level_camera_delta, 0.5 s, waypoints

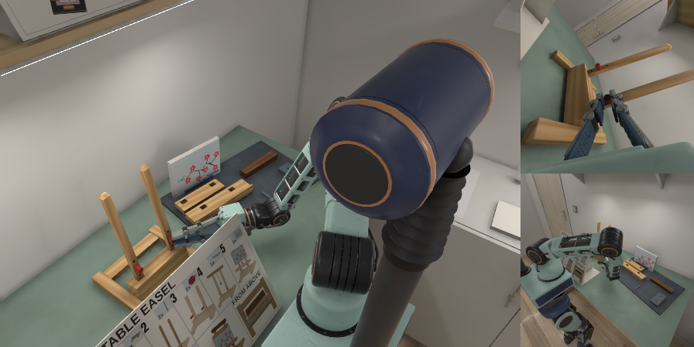R -185 895 750, -94 5 -35, -13 -97 20, 14. Base. Camera 1003, 2 66 75, 100 -4 0

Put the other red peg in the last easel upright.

R499500501500500500486 B500500500
